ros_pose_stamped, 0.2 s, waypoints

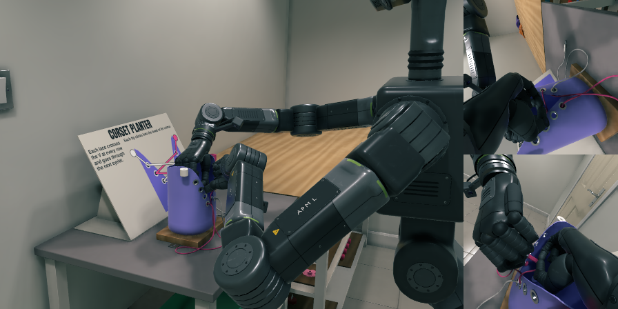R 515 16 128, -21 22 -95, 10 97 20, 0, tips 17 39 107, 19 52 108, 6 44 74, -10 41 66, -21 39 59. L 491 12 135, 85 -7 -52, 9 100 0, 0, tips 18 -36 107, 20 -51 108, 7 -45 65, -10 -42 57, -21 -41 52. Base. Camera 13 965 500, 39 -89 -25, -92 -40 1
right_pose: {position: {x: 0.5152, y: 0.0162, z: 0.1279}, orientation: {x: -0.039, y: -0.987, z: -0.107, w: 0.113}}
right_gripper: {position: 0.0000}
right_thumb: {thumb_x: 0.0174, thumb_y: 0.0395, thumb_z: 0.1069}
right_index: {index_x: 0.0190, index_y: 0.0518, index_z: 0.1084}
right_middle: {middle_x: 0.0064, middle_y: 0.0435, middle_z: 0.0737}
right_ring: {ring_x: -0.0100, ring_y: 0.0405, ring_z: 0.0662}
right_little: {little_x: -0.0214, little_y: 0.0389, little_z: 0.0593}
left_pose: {position: {x: 0.4915, y: 0.0116, z: 0.1354}, orientation: {x: 0.040, y: 0.871, z: -0.019, w: 0.489}}
left_gripper: {position: 0.0000}
left_thumb: {thumb_x: 0.0183, thumb_y: -0.0360, thumb_z: 0.1065}
left_index: {index_x: 0.0196, index_y: -0.0514, index_z: 0.1078}
left_middle: {middle_x: 0.0067, middle_y: -0.0446, middle_z: 0.0646}
left_ring: {ring_x: -0.0103, ring_y: -0.0424, ring_z: 0.0573}
left_little: {little_x: -0.0215, little_y: -0.0412, little_z: 0.0519}
base: {forward: 0.0000, left: 0.0000, turn_left: 0.000}

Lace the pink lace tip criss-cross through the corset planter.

right_pose: {position: {x: 0.5151, y: 0.0160, z: 0.1283}, orientation: {x: -0.037, y: -0.988, z: -0.103, w: 0.108}}
right_thumb: {thumb_x: 0.0183, thumb_y: 0.0443, thumb_z: 0.1041}
right_index: {index_x: 0.0200, index_y: 0.0470, index_z: 0.1059}
right_middle: {middle_x: 0.0064, middle_y: 0.0435, middle_z: 0.0706}
right_ring: {ring_x: -0.0100, ring_y: 0.0405, ring_z: 0.0637}
right_little: {little_x: -0.0204, little_y: 0.0389, little_z: 0.0563}
left_pose: {position: {x: 0.4925, y: 0.0116, z: 0.1344}, orientation: {x: 0.041, y: 0.870, z: -0.021, w: 0.491}}
left_thumb: {thumb_x: 0.0185, thumb_y: -0.0403, thumb_z: 0.1049}
left_index: {index_x: 0.0202, index_y: -0.0474, index_z: 0.1056}
left_middle: {middle_x: 0.0067, middle_y: -0.0446, middle_z: 0.0647}
left_ring: {ring_x: -0.0101, ring_y: -0.0424, ring_z: 0.0561}
left_little: {little_x: -0.0210, little_y: -0.0411, little_z: 0.0520}
base: {forward: 0.0000, left: -0.0001, turn_left: 0.000}
